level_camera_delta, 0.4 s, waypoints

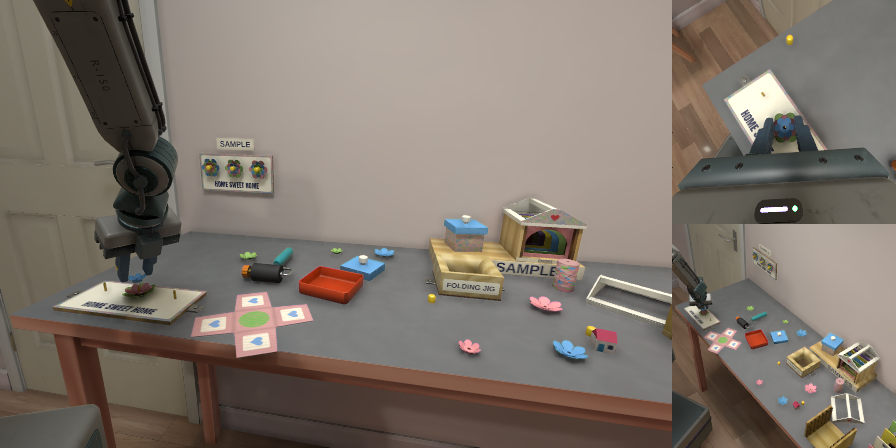R -350 240 541, -39 86 33, 64 0 77, 29. Base. Camera 294, 1 26 96, 100 -2 0

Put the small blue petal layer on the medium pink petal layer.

R500502500500500500498 B499500500
